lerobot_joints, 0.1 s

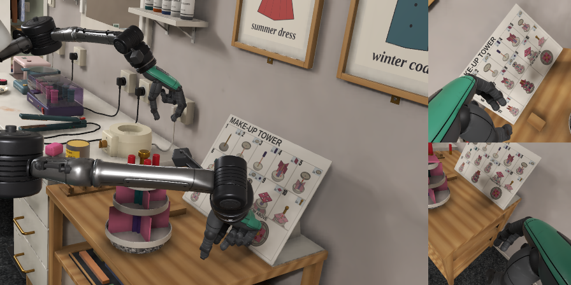R joints 129 68 -120 50 -39 82 128, 542 -506 952, -17 24 -95, 82 57 0, 38, tips 15 21 124, 23 74 125, 6 73 125, -10 40 66, -21 39 60. L joints 127 29 -96 89 82 -70 51, 612 27 1036, 2 -2 -100, -97 22 -3, 30, tips 15 -25 124, 23 -69 125, 7 -69 125, -10 -40 66, -21 -40 59. Torso joints 169. Base. Camera 171 -1254 1432, 40 86 -32, 92 -38 11
{"right_j1.pos": 128.5, "right_j2.pos": 68.0, "right_j3.pos": -120.5, "right_j4.pos": 50.0, "right_j5.pos": -39.4, "right_j6.pos": 82.2, "right_j7.pos": 128.5, "right_grip.pos": 39, "right_thumb_x.pos": 14.8, "right_thumb_y.pos": 20.7, "right_thumb_z.pos": 124.5, "right_index_x.pos": 23.5, "right_index_y.pos": 73.7, "right_index_z.pos": 125.2, "right_middle_x.pos": 6.1, "right_middle_y.pos": 73.4, "right_middle_z.pos": 125.2, "right_ring_x.pos": -9.8, "right_ring_y.pos": 40.2, "right_ring_z.pos": 65.6, "right_little_x.pos": -21.4, "right_little_y.pos": 39.2, "right_little_z.pos": 59.5, "left_j1.pos": 126.7, "left_j2.pos": 28.7, "left_j3.pos": -96.2, "left_j4.pos": 88.7, "left_j5.pos": 82.1, "left_j6.pos": -69.6, "left_j7.pos": 51.0, "left_grip.pos": 31, "left_thumb_x.pos": 14.6, "left_thumb_y.pos": -24.6, "left_thumb_z.pos": 124.1, "left_index_x.pos": 23.4, "left_index_y.pos": -69.1, "left_index_z.pos": 125.3, "left_middle_x.pos": 6.6, "left_middle_y.pos": -69.2, "left_middle_z.pos": 125.1, "left_ring_x.pos": -10.0, "left_ring_y.pos": -40.1, "left_ring_z.pos": 65.8, "left_little_x.pos": -21.3, "left_little_y.pos": -39.6, "left_little_z.pos": 59.3, "t1.pos": 168.5, "forward.pos": 0.0, "left.pos": 0.0, "turn_left.pos": 0.0}

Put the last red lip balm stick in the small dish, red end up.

{"right_j1.pos": 128.2, "right_j2.pos": 67.9, "right_j3.pos": -120.5, "right_j4.pos": 49.9, "right_j5.pos": -39.3, "right_j6.pos": 82.1, "right_j7.pos": 128.3, "right_grip.pos": 40, "right_thumb_x.pos": 14.8, "right_thumb_y.pos": 20.4, "right_thumb_z.pos": 124.5, "right_index_x.pos": 23.4, "right_index_y.pos": 73.5, "right_index_z.pos": 125.2, "right_middle_x.pos": 6.1, "right_middle_y.pos": 73.3, "right_middle_z.pos": 125.2, "right_ring_x.pos": -9.8, "right_ring_y.pos": 40.2, "right_ring_z.pos": 65.7, "right_little_x.pos": -21.2, "right_little_y.pos": 39.5, "right_little_z.pos": 59.6, "left_j1.pos": 125.1, "left_j2.pos": 33.1, "left_j3.pos": -97.2, "left_j4.pos": 85.9, "left_j5.pos": 82.6, "left_j6.pos": -67.2, "left_j7.pos": 44.5, "left_grip.pos": 31, "left_thumb_x.pos": 14.5, "left_thumb_y.pos": -24.7, "left_thumb_z.pos": 124.2, "left_index_x.pos": 23.4, "left_index_y.pos": -69.1, "left_index_z.pos": 125.3, "left_middle_x.pos": 6.6, "left_middle_y.pos": -69.3, "left_middle_z.pos": 125.1, "left_ring_x.pos": -10.1, "left_ring_y.pos": -40.2, "left_ring_z.pos": 65.7, "left_little_x.pos": -21.0, "left_little_y.pos": -39.6, "left_little_z.pos": 59.3, "t1.pos": 169.5, "forward.pos": 0.0, "left.pos": 0.2, "turn_left.pos": 0.0}
